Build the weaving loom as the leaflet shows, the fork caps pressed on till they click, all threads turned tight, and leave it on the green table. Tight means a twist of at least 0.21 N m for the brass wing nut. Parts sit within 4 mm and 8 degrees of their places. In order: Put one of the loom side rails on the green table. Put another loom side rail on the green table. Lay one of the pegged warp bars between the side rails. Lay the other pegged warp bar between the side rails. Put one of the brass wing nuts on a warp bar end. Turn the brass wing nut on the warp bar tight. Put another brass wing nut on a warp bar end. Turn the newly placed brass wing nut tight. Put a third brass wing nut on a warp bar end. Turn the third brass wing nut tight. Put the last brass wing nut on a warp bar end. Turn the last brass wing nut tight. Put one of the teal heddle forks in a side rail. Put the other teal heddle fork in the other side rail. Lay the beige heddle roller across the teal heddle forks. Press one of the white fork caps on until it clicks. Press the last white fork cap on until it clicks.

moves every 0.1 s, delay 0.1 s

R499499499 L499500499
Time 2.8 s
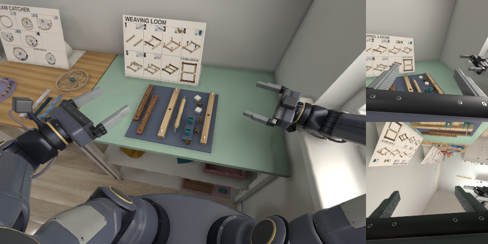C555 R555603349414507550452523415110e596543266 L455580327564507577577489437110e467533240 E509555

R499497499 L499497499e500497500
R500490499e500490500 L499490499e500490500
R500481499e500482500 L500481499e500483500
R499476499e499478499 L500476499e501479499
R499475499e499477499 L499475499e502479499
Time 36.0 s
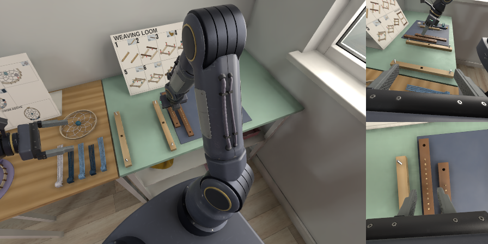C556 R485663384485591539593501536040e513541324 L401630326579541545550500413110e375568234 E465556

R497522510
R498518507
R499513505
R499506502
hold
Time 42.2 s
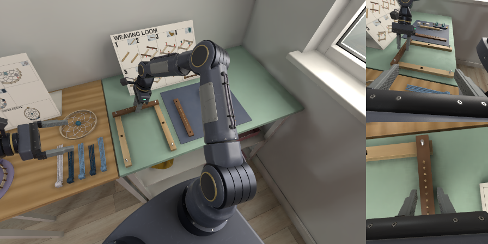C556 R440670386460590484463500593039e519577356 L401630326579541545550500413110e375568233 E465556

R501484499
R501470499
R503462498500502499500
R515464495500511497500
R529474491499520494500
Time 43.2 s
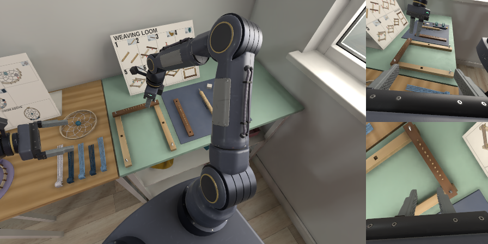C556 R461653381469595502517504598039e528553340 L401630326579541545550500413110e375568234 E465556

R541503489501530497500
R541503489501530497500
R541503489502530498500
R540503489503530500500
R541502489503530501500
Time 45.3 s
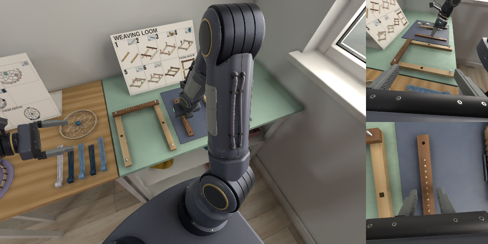C556 R500668375489594533594500534039e520541324 L401630326579541545550500413110e375568234 E465556

R499513504
R500507502
hold
R500499500
R500499500500500500461
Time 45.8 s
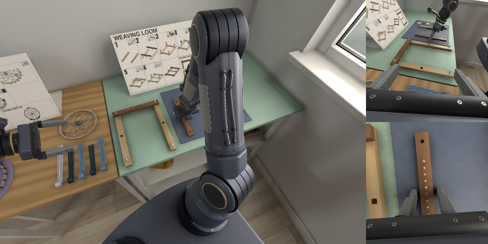C556 R499673376488594533594500534039e516545330 L401630326579541545550500413110e375568234 E465556

hold
hold
hold
hold
hold
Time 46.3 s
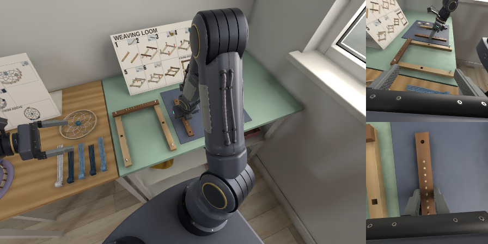C556 R499673377488594533594500533025e516545330 L401630326579541545550500413110e375568234 E465556

hold
hold
R501492499
R501483499
R500468499500499500500
R498458496500497500500
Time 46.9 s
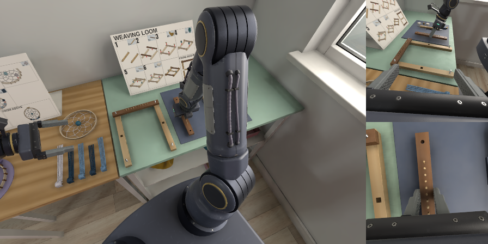C556 R499668376488594533594500534025e519543328 L401630326579541545550500413110e375568234 E465556

R491461486498488498500
R483473474496477496500
R478486468496471496500
R477496465496469497500
R476500465496468497500
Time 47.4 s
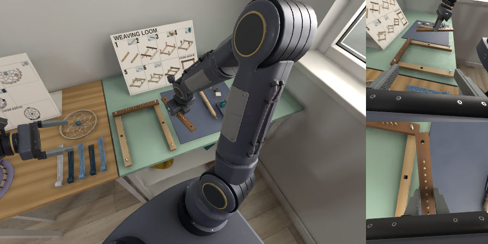C556 R491653365483596524577498564025e534536316 L401630326579541545550500413110e374568234 E465556

R476500465497468498500
R477500464497468500500
R477500464498468502500
R477499465498469502500
R476499463499468503500
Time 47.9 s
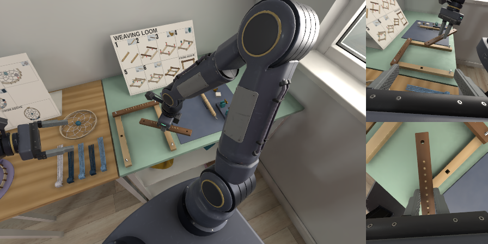C556 R479654347475597506527500596025e536536317 L401630326579541545550500413110e374568234 E465556

R475500464499468505500
R477502466500469506500
R479509469500472506500
R483516474500477505500
R490519484500486503500
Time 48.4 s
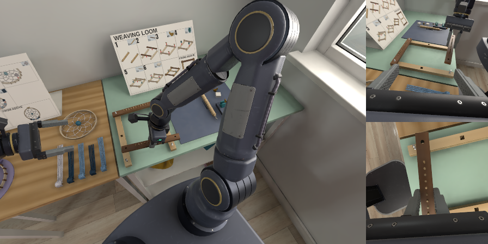C556 R465657328468594489468501595025e533541326 L401630326579541545550500413110e375568234 E465556

R497516494500494502500
R500509498
hold
hold
hold
R501501500
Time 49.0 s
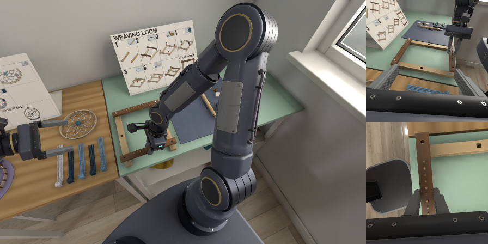C556 R464662326467593487463500593025e530544330 L401630326579541545550500413110e375568234 E465556

R501503501501501500500
R501505501
R500505500
R501505500
R501505500
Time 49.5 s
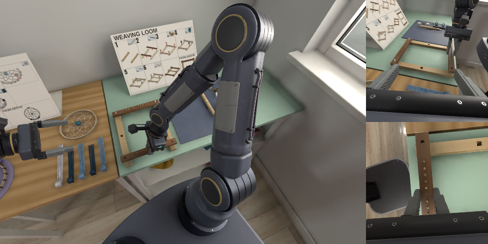C556 R464664326467594488464499593025e527545331 L401630326579541545550500413110e375568234 E465556

R501505499
R501505499
R501505499
R501505500
R501505500
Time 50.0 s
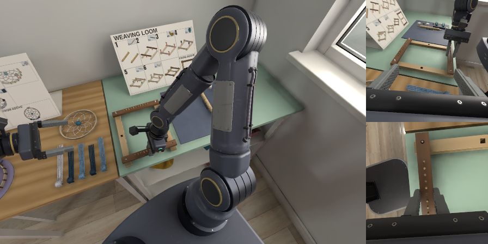C556 R464667326467594488464499593025e525546333 L401630326579541545550500413110e375568234 E465556

R501505500
R500505499
R500504499500500500514
hold
R501499500
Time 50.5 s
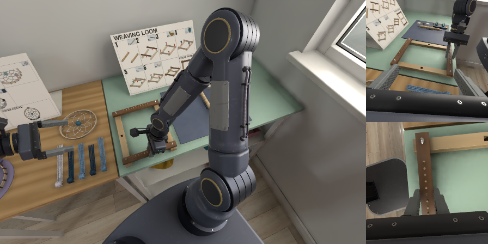C556 R464670326467594488464499593027e523547334 L401630326579541545550500413110e375568234 E465556

hold
hold
R500500499
hold
hold
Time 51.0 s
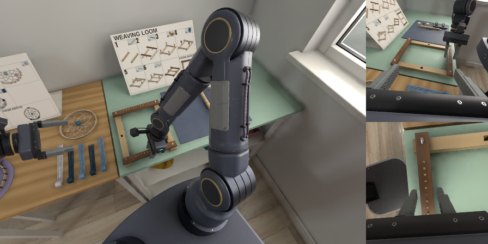C556 R464670326467594488464499593039e523547334 L401630326579541545550500413110e375568234 E465556

R501492499 L506503503500500500460
R502482500 L512508507500501501460
R502467501 L521516514500502501460
R505458504500502500506 L529523520499503501500
R516464517498507497500 L535527524499503502500
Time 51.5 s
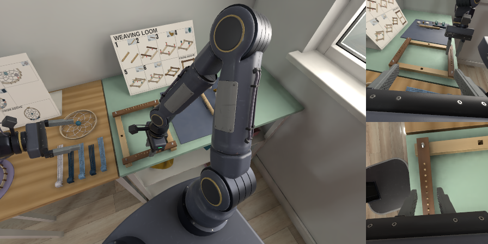C556 R464663327467594488464499593039e529544330 L406634330580541544549500413110e374570237 E465556

R527477531497513495500 L536528525499503502460
R534491540496516494500 L536529525499503502460
R537499542496517494500 L534529524500502502460
R538502543496518494500 L527527519500501502460
R537502542497518494500 L519525512500501501460
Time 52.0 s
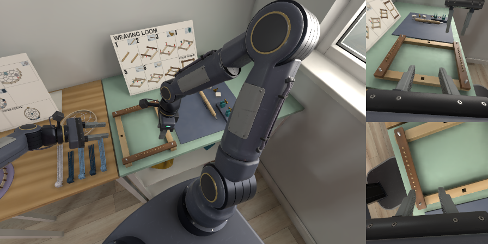C556 R480652345473596490489507599045e543540322 L426651344581544538543500410033e375582257 E465556

R537502543498518494500 L512524507500501501500
R537502543498518494500 L506524503
R537501542498518494500 L502523501
R537501542498518494500 L500523499e496520504
R537502542499518494500 L500517499
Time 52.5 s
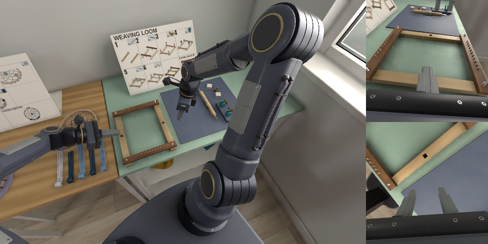C556 R498653366480598493521512597045e544542325 L430663347581545537542500409000e375589263 E465556

R537502543499518494500 L500512499
R537501543500518494500 L499509498
R536501542500518494500 L498509498
R537502542500518494500 L497511497
R537502543500518495500 L496514497
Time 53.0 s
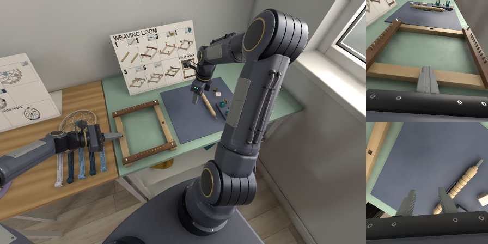C556 R520654392489599496556509582045e543550336 L430669347581544538542500409000e373596264 E465556

R535501542501518495500
R535501542501518495500 L496515497
R534501541501518495500
R532501537502516496500
R524500529502512497500
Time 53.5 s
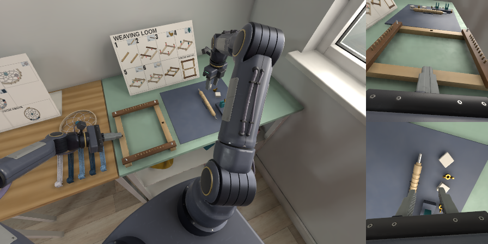C556 R537656413496600498579504562045e542560345 L429669348582542538542500409000e373597264 E465556

R515500518501508498500
R507499508501504498500
hold
R498498500
hold
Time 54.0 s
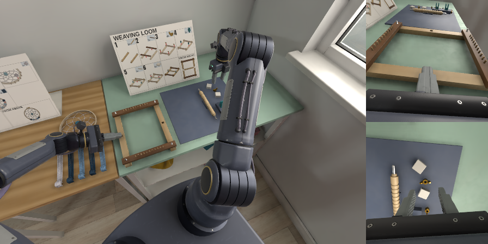C556 R545656422500600500586500551045e542566350 L429669348583541538542500409000e372597263 E465556

R499500499
R499504499
R498510499
R497519499
R497524498500501500500
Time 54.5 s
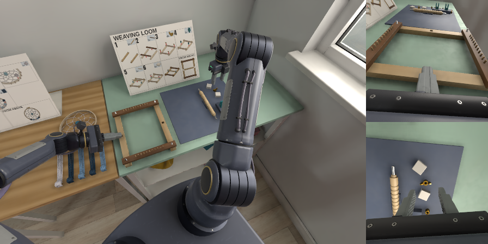C556 R544658422500600500586500551045e542567351 L429669348583541538542500409000e372597263 E465556

R498525498
R499524499
R499519500
R499514499
R500507499
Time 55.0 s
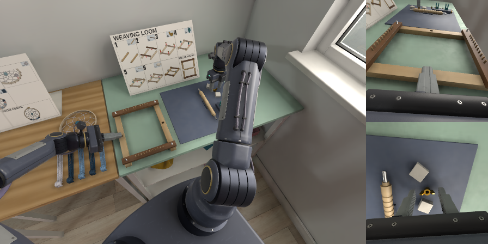C556 R543671422500600500587500550045e542573354 L429669348583541538542500409000e372597263 E465556

hold
hold
R499498500500500500460
R499499500500500500460
R499499499500500500460
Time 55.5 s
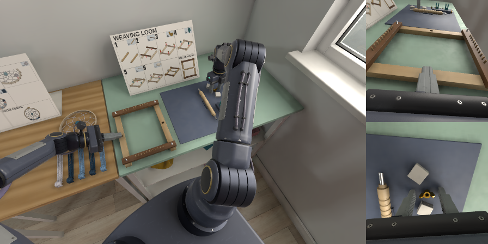C556 R544673422500600500587500550045e542574355 L429669348583541538542500409000e372597263 E465556

hold
hold
R500499500500500500468
hold
hold
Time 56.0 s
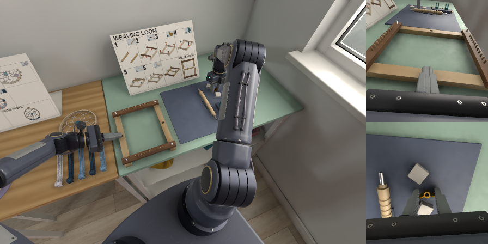C556 R544673422500600500587500550029e542574355 L429669348583541538542500409000e372597263 E465556

R499499499
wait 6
R498499499
hold
hold
hold
R500492500
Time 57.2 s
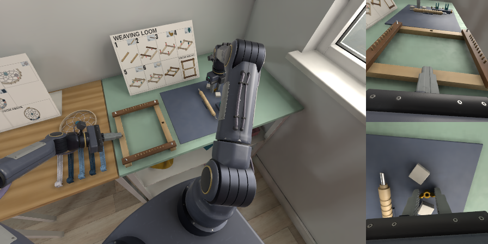C556 R543673422500600500587500550029e542574355 L429669348583541538542500409000e372597263 E465556

R500482500
R499468499
R495458498
R481461493500498500500
R466472488500497500500
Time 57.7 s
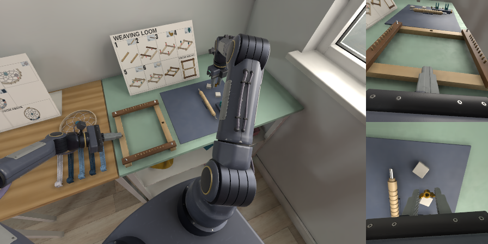C556 R543661422500600500587500550029e541568351 L429669348583542538542500409000e372597263 E465556

R455485483500496500500
R450495482499496500500
R448499482499496500500
R448500482500496500500
R447499481500495500500
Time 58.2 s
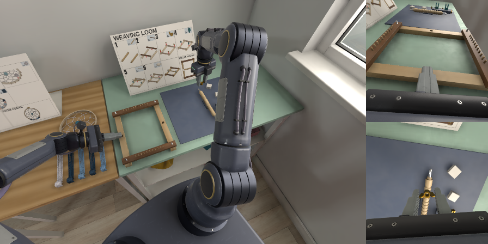C556 R520654414500600500583500556029e533559346 L429669348583541538542500409000e373597264 E465556

R449499482500495500500
R448500481500496500500
R449500482500496500500
R448500482500496501500
R449500482500496501500
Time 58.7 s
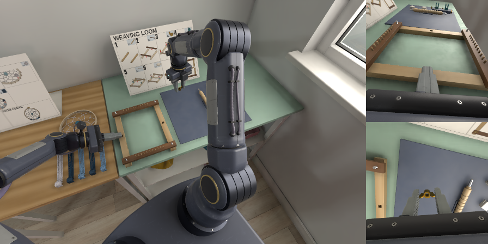C556 R489654403500600500578500563029e519556343 L429669348583541538542500409000e373597264 E465556

R448499482500496500500
R448499482500496500500
R449500482500495500500
R449500482500495500500
R450500482500496500500
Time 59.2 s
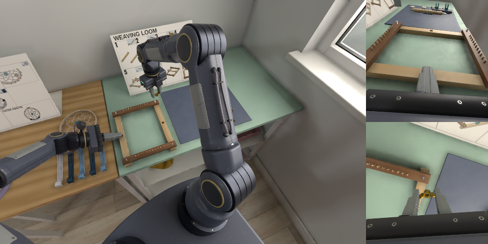C556 R462654393500600500572500569029e505558341 L430669348583541538542500409000e373597264 E465556

R449500482500496501500
R448500481500496501500
R448500482500496500500
R450500482500496500500
R450502482500495500500
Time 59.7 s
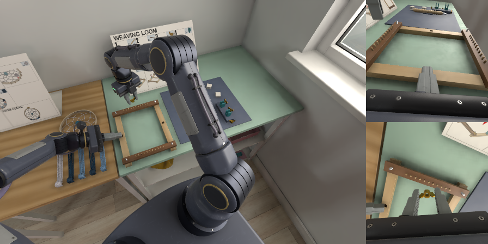C556 R437654385500600500568500574029e492563339 L430669348583541538542500409000e373597264 E465556

R456509484501496500500
R467517488501497501500
R481519494500499501500
R493517498
R499510500
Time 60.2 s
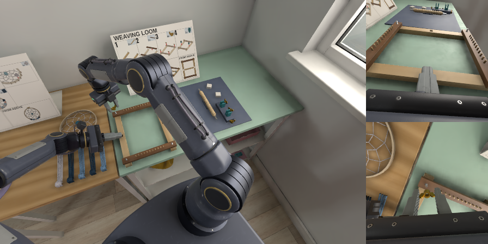C556 R417660378500600500563500578029e478574337 L430669348583541538542500409000e373597264 E465556

hold
hold
R501499500
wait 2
R501500500
hold
R501500500
hold
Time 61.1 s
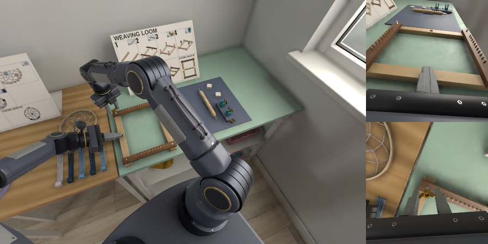C556 R417663378500600500563500578029e477575337 L430669348583541538542500409000e373597264 E465556

hold
R500503501
R500507501
R500510501
R500509500
R500505500
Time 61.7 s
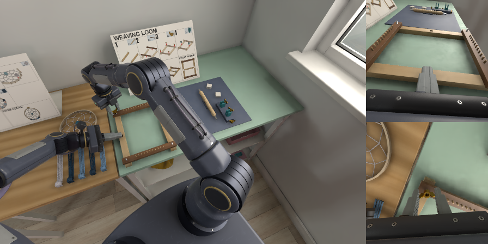C556 R417666378500600500563500578029e477576338 L430669348583541538542500409000e373597264 E465556

hold
hold
R501501500500523499500
R501501500500546499500
R501501500500555500500
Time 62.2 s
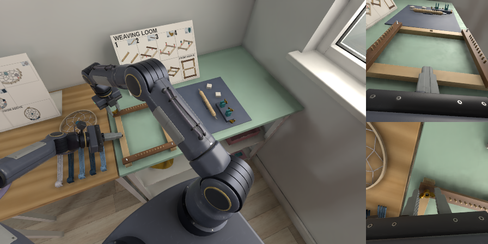C556 R416666378500600500579500561029e476577337 L430669348583541538542500409000e373597264 E465556

R501501500501555500500
R501501500501557500500
R501501500500556500500
R501501500500556500500
R501501500500556500500
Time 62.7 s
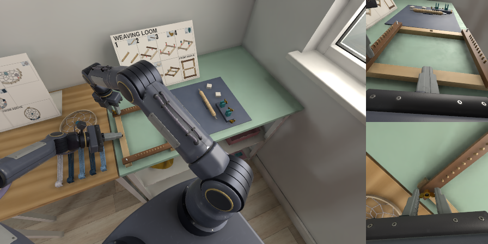C556 R417666378500600500593500463029e472576333 L430669348583541538542500409000e373597264 E465556

R501501500500555500500
R501501500500552500510
R501501500500534500500
R501501500501513499500
hold
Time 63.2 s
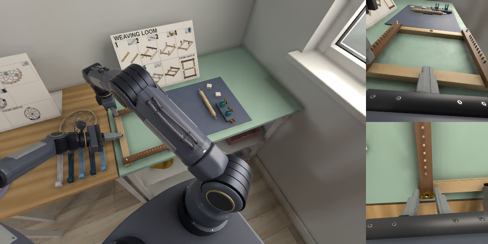C556 R417666378500600500538500407029e469576329 L430669348583541538542500409000e373597264 E465556

hold
R500499500
R500499500500496501500
R500499500500478501500
R500500500499458500500
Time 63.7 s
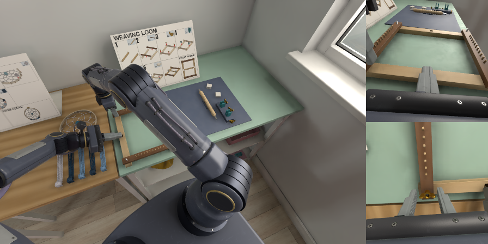C556 R417667378500600501543500410039e468576328 L430669348583541538542500409000e373597264 E465556

R500500500500449499500
R500500500500447500500
R500499500500448500500
R500499500500448500500
R500500500500447500500
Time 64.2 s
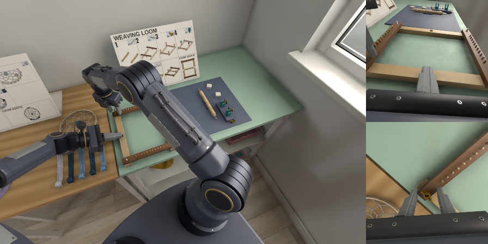C556 R417666378500600501600500491039e473576333 L430669348583541538542500409000e373597264 E465556

R500500500500450500500
R500500500500469500500
R500500499500489499500
hold
hold
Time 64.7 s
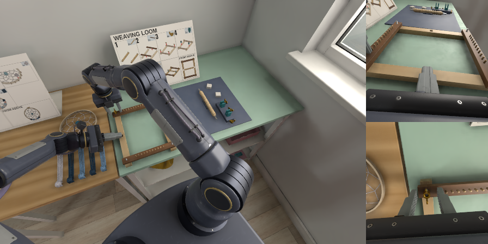C556 R417667378500600500592499538039e474577335 L430669348583541538542500409000e373597264 E465556

R500499500500501500495
hold
hold
hold
hold
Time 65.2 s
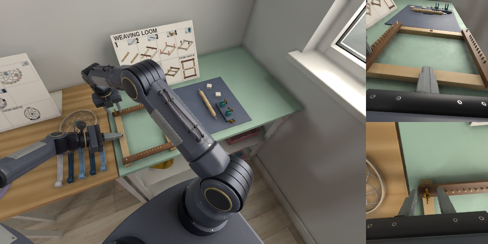C556 R417666378501600500593499537037e474577335 L430669348583541538542500409000e373597264 E465556

hold
R501499500
R502495500
R503491502499500501500
R502493509
R501497516
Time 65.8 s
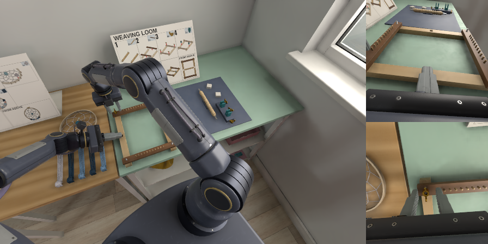C556 R417664379500600500593500537034e475576336 L430669348583541538542500409000e373597264 E465556

R505500517
R510500514
R515500507
R519500503
R519500494
